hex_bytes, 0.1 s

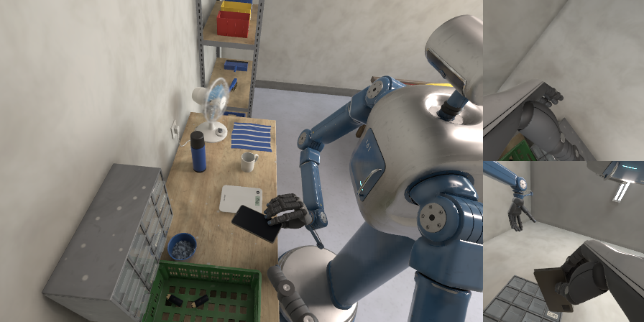R 159 820 457, -95 -7 -31, 7 -100 3, 5, tips 22 53 176, 31 79 179, 6 80 178, -17 70 172, -39 76 155. L 21 405 73, -68 18 71, 71 -5 70, 136, tips 21 15 175, 30 -148 177, 6 -149 178, -18 -150 173, -40 -147 146. Camera 2041, 5 74 67, 100 -6 0

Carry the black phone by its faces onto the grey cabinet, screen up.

80E8BB8EB7FD77E7F8FFF8008008008008008008008008008008008008008008007FE7FD7FB800800800000800800800800800800800800800800800800800800800
